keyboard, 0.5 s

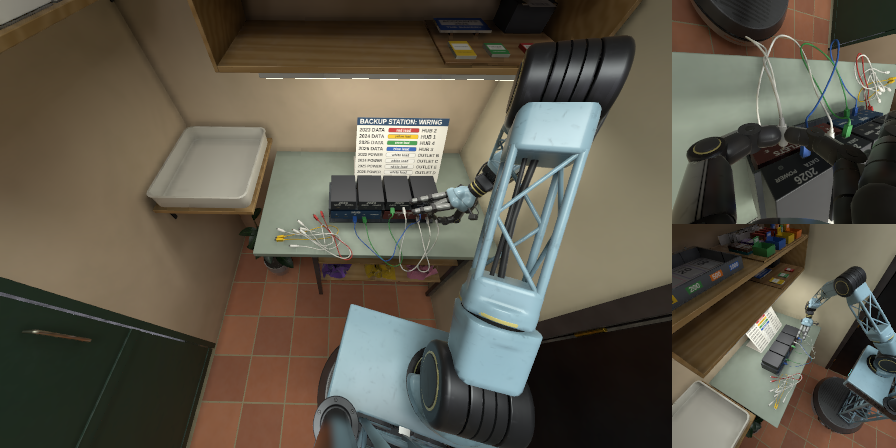R 396 783 539, -50 86 -9, -87 -49 10, 3, tips 0 -16 157, 30 126 156, 0 10 159, -30 122 160. Base. Camera 898, 0 83 55, 100 0 0

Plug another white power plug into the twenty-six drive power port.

> f9 w12 x3
